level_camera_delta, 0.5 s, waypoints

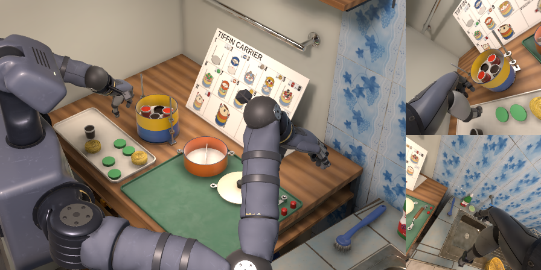R 193 940 1049, 0 100 0, 88 0 47, 96, tips 15 -12 123, 21 106 124, 4 106 125, -13 107 122, -28 104 102. L -270 1202 1627, -8 99 13, -54 6 -84, 25, tips 15 -19 124, 15 -75 126, 6 -43 74, -10 -40 66, -21 -39 59. Base. Camera 1332, -1 63 78, 100 1 0

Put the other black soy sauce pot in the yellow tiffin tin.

R500500500500500500500 L386556513506531511501t500500500i500500500m500500500r500500500l500500500
